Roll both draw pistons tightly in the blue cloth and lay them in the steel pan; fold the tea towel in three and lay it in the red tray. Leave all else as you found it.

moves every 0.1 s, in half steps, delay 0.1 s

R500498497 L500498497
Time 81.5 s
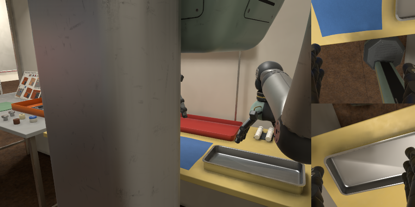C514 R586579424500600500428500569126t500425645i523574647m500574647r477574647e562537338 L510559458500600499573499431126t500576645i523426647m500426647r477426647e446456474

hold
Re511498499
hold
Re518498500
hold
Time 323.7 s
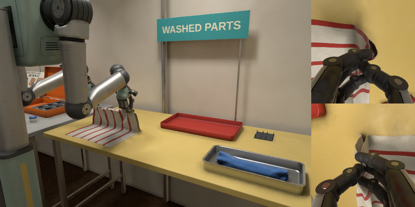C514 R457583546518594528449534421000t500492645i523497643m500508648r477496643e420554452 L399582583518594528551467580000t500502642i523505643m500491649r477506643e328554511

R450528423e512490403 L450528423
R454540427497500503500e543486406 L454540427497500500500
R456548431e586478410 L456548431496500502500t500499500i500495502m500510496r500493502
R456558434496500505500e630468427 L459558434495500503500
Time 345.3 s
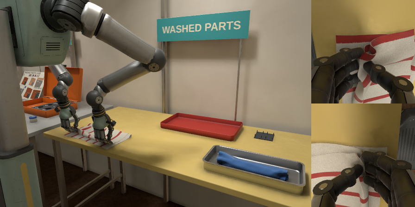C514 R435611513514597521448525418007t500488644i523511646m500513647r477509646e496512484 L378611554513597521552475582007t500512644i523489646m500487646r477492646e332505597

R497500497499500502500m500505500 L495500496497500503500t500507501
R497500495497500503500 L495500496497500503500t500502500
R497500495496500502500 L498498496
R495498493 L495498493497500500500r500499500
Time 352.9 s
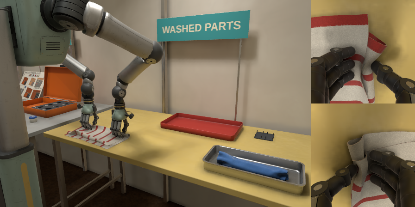C514 R448615541500600500447499415017t500483645i523517646m500517646r477517646e494504497 L396614575500600500554500584023t500520645i523480646m500480647r477480646e341499598

R498504493t500505500i500496500m500496500r500496500 L497502495t500495500i500505500m500505500r500505500
R498504493t500505500m500496500r500496500 L497502495t500495500m500506500r500505500
R498502493t500505500i500497501r500496501 L495500493t500495500i500504500r500504500
R498502493t500505500i500497501m500497501r500496501 Lt500494500i500504500m500506500r500505500
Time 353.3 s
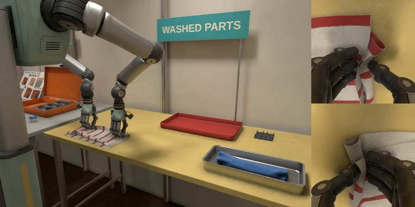C514 R447615541500600500447500415008t500487645i523513646m500513646r477513646e494504497 L396614574500600500554500584015t500516645i523484646m500484647r477484646e341499598

R498504493t500505500i500497501m500496501r500495500 L495502496t500494499i500504500m500506499r500505500
R498504493t500506499i500496500m500496500r500494499 L494502495t500494500i500504501m500506500
R496504492t500502499i500495500m500494500r500494500 L494502495t500494500i500504500m500505500r500505500
Ri500495500m500494500r500495500 L495502496t500499499i500505500m500506500
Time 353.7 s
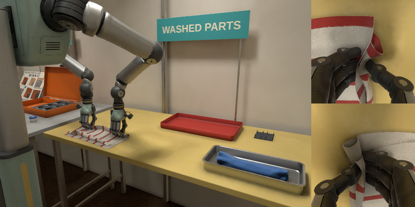C514 R447614540500600500446500416004t500489646i523510647m500511647r477508647e494504496 L395614573500600500554500584005t500512646i523489647m500489647r477489646e340499598

R496504492i500495500m500494500r500495500 L495502496i500506500m500507499r500505500
Ri500495500m500499499r500495499 Lm500507499r500506500
Ri500495500 Li500506500m500507499r500506500
Ri500499499m500497499r500499499 Lt500497499i500506499m500502499r500506499
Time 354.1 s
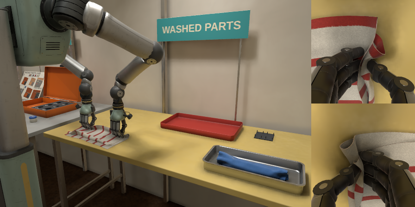C514 R446614539500600500446500416004t500486646i523505647m500508647r477503647e494504496 L395614572500600500554500584004t500515646i523494647m500493648r477493647e340499598

Rt500510496i500498498m500494498r500497498 Li500502499m500503499r500502499
Rt500515493i500495497m500491497r500494497 Lt500489496i500504498m500506498r500505498
Rt500518491i500494497m500490496r500492496 Lt500484493i500506496m500509496r500507496
Rr500493497 Lt500481491i500508496m500511495r500509496
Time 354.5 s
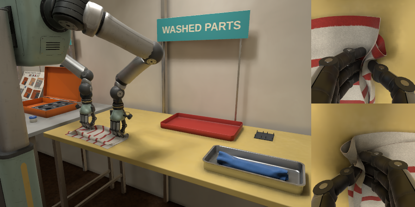C514 R446615539500600500446500416002t500488646i523502645m500507647r477502646e494504496 L395614572500600500554500584004t500516646i523496647m500494648r477494647e340499598

R498500496 L498498499t500482492
R498492496 L498492499
R500484497 L497482500
R500474500t500515493 L497474500
